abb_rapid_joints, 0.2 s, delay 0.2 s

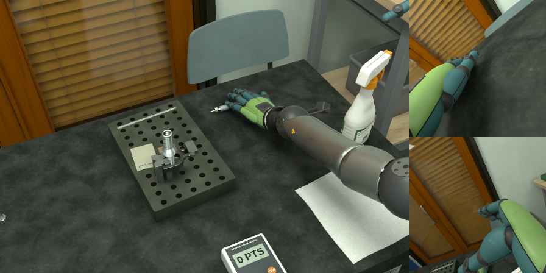R joints 34 14 -19 142 -13 -98 90, 520 -177 1234, 83 42 -36, 51 -83 21, 96, tips 15 -12 123, 21 106 124, 4 106 125, -13 107 122, -28 104 102. L joints 64 -15 -88 19 52 -14 23, 742 -148 827, 29 -17 -94, -81 48 -34, 29, tips 56 -104 75, 27 -141 100, 5 -153 101, -18 -145 97, -39 -121 88. Camera 358 642 1643, 41 -59 -70, -84 -54 -3
T_ROB_R: MoveAbsJ [34.0,14.2,-18.6,142.4,-13.0,-98.1,90.1], vmax, fine, tool0;
T_ROB_R: g_MoveTo 96.0;
T_ROB_R: Set_thumb [14.9,-12.0,123.1];
T_ROB_R: Set_index [21.1,105.6,124.2];
T_ROB_R: Set_middle [3.9,106.3,125.3];
T_ROB_R: Set_ring [-12.6,106.7,121.6];
T_ROB_R: Set_little [-28.1,104.4,102.2];
T_ROB_L: MoveAbsJ [64.2,-15.0,-87.6,18.8,52.5,-13.9,22.6], vmax, fine, tool0;
T_ROB_L: g_MoveTo 28.5;
T_ROB_L: Set_thumb [55.9,-103.6,74.8];
T_ROB_L: Set_index [26.8,-140.8,100.4];
T_ROB_L: Set_middle [4.6,-153.5,101.4];
T_ROB_L: Set_ring [-17.6,-144.7,97.2];
T_ROB_L: Set_little [-39.2,-120.9,87.9];

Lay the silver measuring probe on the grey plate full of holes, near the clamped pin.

T_ROB_R: MoveAbsJ [34.0,14.2,-18.5,142.4,-12.9,-98.0,90.1], vmax, fine, tool0;
T_ROB_L: MoveAbsJ [64.1,-3.6,-92.5,40.3,28.1,-20.1,52.3], vmax, fine, tool0;
T_ROB_L: g_MoveTo 29.0;
T_ROB_L: Set_thumb [55.9,-103.7,74.7];
T_ROB_L: Set_index [27.1,-143.4,97.0];
T_ROB_L: Set_middle [4.6,-153.4,101.5];
T_ROB_L: Set_ring [-17.6,-145.0,96.7];
T_ROB_L: Set_little [-39.6,-122.6,85.2];
